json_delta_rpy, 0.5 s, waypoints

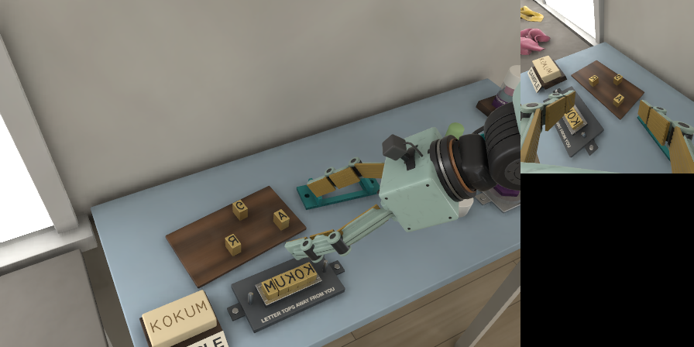R 732 364 90, 48 55 -68, 71 -70 -7, 135. Camera 336 671 717, 60 -32 -73, -45 -89 3

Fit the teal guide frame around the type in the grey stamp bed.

{"arm": {"position": {"x": 64.3, "y": -90.1, "z": -0.9}, "rotation": {"roll": -3.6, "pitch": -2.7, "yaw": -36.7}}}
